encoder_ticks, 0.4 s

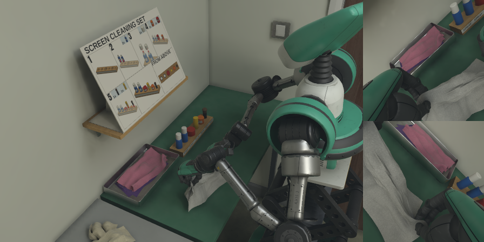R joints 62 12 -92 110 23 -91 88, 352 106 43, -6 0 -100, 99 15 -6, 0, tips 18 43 122, 25 55 125, 6 53 124, -10 43 56, -22 42 51. L joints -19 40 17 141 39 -78 14, 365 283 110, 0 0 -100, -99 15 0, 0, tips 17 -45 122, 23 -57 125, 6 -54 124, -10 -43 56, -22 -42 51. Torso joints 281. Base. Camera -90 1070 1029, 43 -70 -57, -87 -49 -5
2757,2184,1004,3296,2314,1008,3049,0,18,43,122,25,55,125,6,53,124,-10,43,56,-22,42,51,1833,2509,2236,3650,2497,1162,2207,0,17,-45,122,23,-57,125,6,-54,124,-10,-43,56,-22,-42,51,281,0,0,2048

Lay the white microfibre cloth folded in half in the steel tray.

2756,2181,997,3291,2306,1008,3051,0,17,57,116,22,45,121,6,46,121,-10,43,56,-22,42,51,1833,2508,2232,3649,2494,1165,2208,0,17,-58,116,22,-47,122,6,-48,121,-11,-43,56,-22,-42,51,281,0,0,2048
